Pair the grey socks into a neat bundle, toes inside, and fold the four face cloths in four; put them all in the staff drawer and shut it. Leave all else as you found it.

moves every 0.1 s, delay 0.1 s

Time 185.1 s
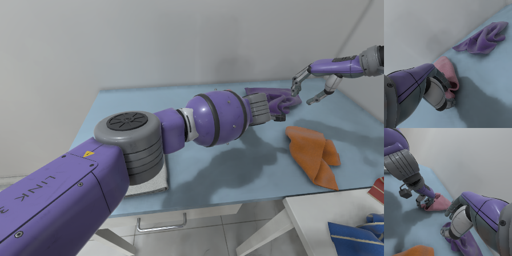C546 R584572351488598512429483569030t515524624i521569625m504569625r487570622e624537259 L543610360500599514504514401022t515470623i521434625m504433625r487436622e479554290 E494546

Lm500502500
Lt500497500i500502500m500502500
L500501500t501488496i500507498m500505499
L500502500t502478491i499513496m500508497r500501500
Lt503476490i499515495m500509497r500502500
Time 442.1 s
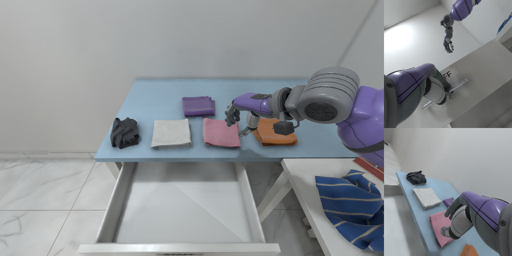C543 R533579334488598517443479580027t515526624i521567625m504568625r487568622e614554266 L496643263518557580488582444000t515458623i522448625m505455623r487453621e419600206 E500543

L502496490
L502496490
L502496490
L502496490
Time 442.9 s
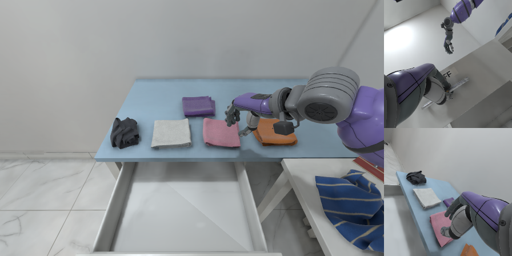C543 R533579334488598517443479580027t515526624i521567625m504568625r487568622e614554266 L496643258518557580488582444000t515458623i522448625m505455623r487453621e419600204 E500543

L502497490
L502496490
L502496490
L502497490
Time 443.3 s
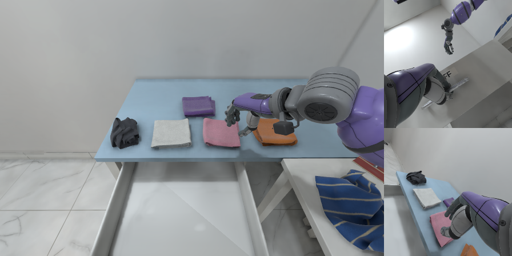C543 R533579334488598517443479580027t515526624i521567625m504568625r487568622e614554266 L496643255518557580488582444000t515458623i522448625m505455623r487453621e419600203 E500543

L502497491
L502497491
L502497492
hold
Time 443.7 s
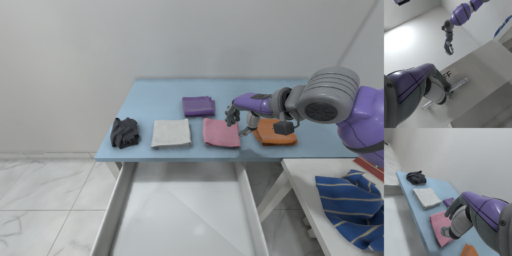C543 R533579334488598517443479580027t515526624i521567625m504568625r487568622e614554266 L496643253518557580488582444000t515458623i522448625m505455623r487453621e419599202 E500543

hold
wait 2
B498500500
B495500500
B491500500
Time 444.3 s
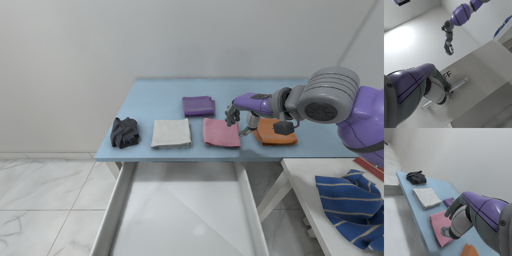C543 R533579334488598517443479580027t515526624i521567625m504568625r487568622e614554266 L496643253518557580488582444000t515457623i522448625m505455623r487453621e419599201 E500543

B489500500
L500500498500500500500t504472485i498517492 B501500500
hold
hold
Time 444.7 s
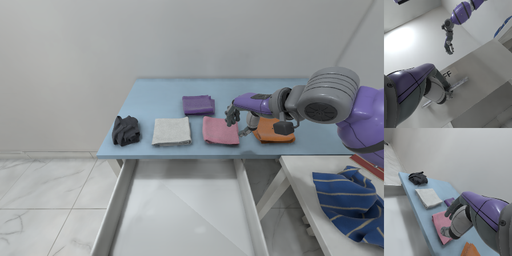C543 R533579334488598517443479580027t515526624i521567625m504568625r487568622e614554266 L496644254517557580488582444000t516455623i519447625m505454623r487453621e420600202 E500543

Lt503474486
hold
hold
hold
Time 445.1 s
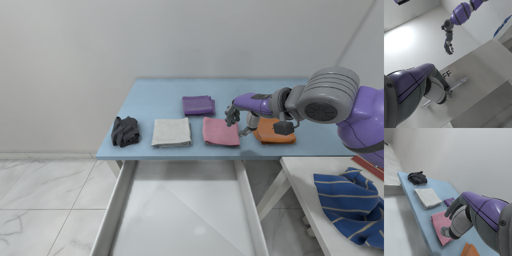C543 R533579334488598517443479580027t515526624i521567625m504568625r487568622e614554266 L496644254517557580488582444000t516455623i518447625m505454623r487453621e420600202 E500543

Lt503475486i501517492
Lm499505497
Lt503476485i500516492
L500500500m500504498
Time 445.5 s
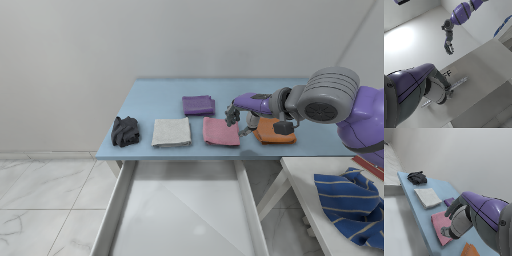C543 R533579334488598517443479580027t515526624i521567625m504568625r487568622e614554266 L496644254517557580488582444000t516455622i522447625m504456622r487453621e420600202 E500543

Lt502477486
Lt503478487i501515493
Lt503479487i502514493
Lt502480487i501514494
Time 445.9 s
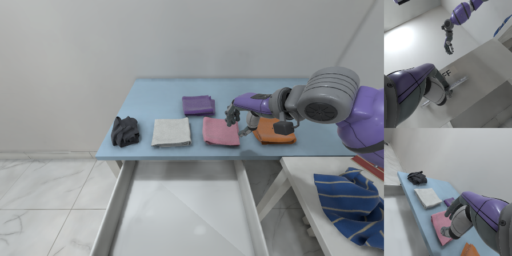C543 R533579334488598517443479580027t515526624i521567625m504568625r487568622e614554266 L496644254517557580488582444000t517454621i523447625m504456622r487453621e420600202 E500543

Li498513494
Lt501481488 E500513
E500534
E500554
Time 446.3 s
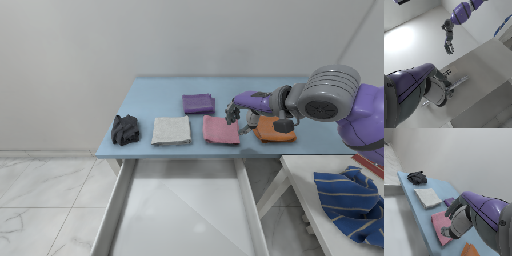C546 R533578334488598517443479580027t515526624i521567625m504568625r487568622e614553266 L496643255517557581489582444000t517454620i524448624m504457622r487453621e420599203 E500546

Lt502481488 E500556
E500540
Lt502482488
hold
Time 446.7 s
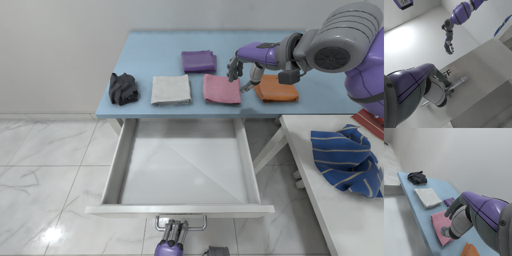C557 R534575337489598517444479580027t515526624i521567625m504568625r487568622e614549268 L496640257517557580488582444000t517454619i524448624m504457621r487453621e419595205 E500557

Li497512494
hold
Lt502482489
Lt502482489
Lt501489492i496507497
L501498496t498502496i500497501
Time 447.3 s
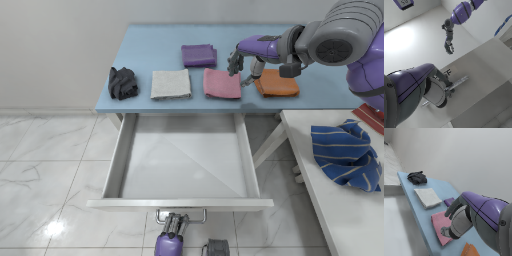C558 R534574337489598517444479580027t515526624i521567625m504568625r487568622e614549268 L496639257517557581489582445000t518455618i526449623m504458621r487453621e419595205 E500557

L501497495500502501500t498507498i502493503m500499500r500499500
L500497495t498507498i503492502m500497500r500498500
L499497496499502500500t498505500r500497500
L499497497499502500500t499502500i501498499m500498499r500497500
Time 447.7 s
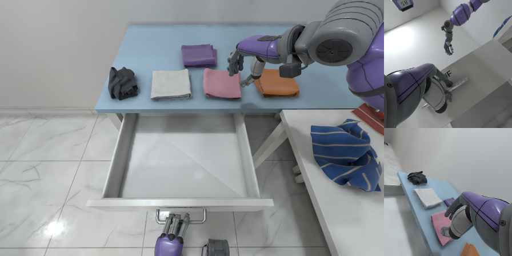C558 R534574337489598517444479580027t515526624i521567625m504568625r487568622e614549268 L496638256519557580487582444001t516463616i528441626m504454622r487451621e418594205 E500557

L500498497t500507504i499495500m499488502r500490500
L500498497500501500500t500516506i498489500m499474503r499478502
L500498498500501500500i496488501m500476502r500483500
hold
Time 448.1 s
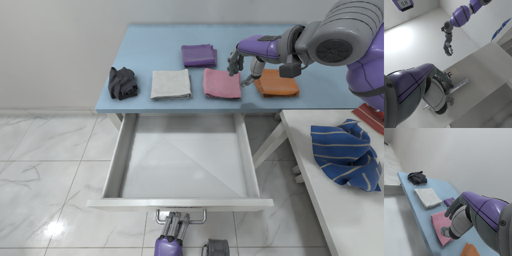C557 R534574337488598517444479580027t515526624i521567625m504568625r487568622e614549269 L496638256520557579486582444030t515477622i526431626m503432625r487433623e417593205 E500557

Lt499503501i496496500m501497500r501495499
Lt499500502i497499500
hold
Lt500499501
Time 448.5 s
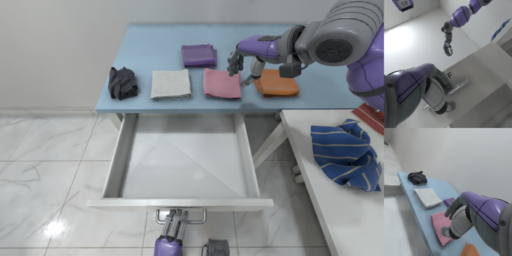C557 R534574337489598517444479580027t515526624i521567625m504568625r487568622e614549268 L496638256520557579486582445036t514479624i522428626m504428625r488428622e417593205 E500557

hold
Lt500499500
Li499501499
L499500499500501500500
L498499499500503500500
L497499498500505500500
